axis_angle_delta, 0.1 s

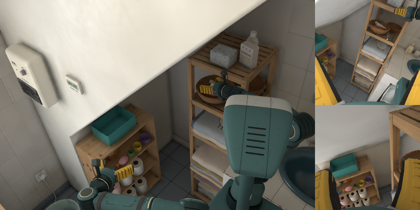R 428 -350 1408, 94 -22 -25, -24 -97 -4, 72. L 388 305 1468, 35 -91 -23, -92 -38 10, 87. Camera -288 710 2418, 54 -52 -66, -74 -66 -9

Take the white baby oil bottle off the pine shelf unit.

right position: -1.2 -3.3 2.8; rotation: 0.05 -0.01 -1.00 9.5; gripper: 6.9
left position: 0.0 0.0 0.0; gripper: 8.7
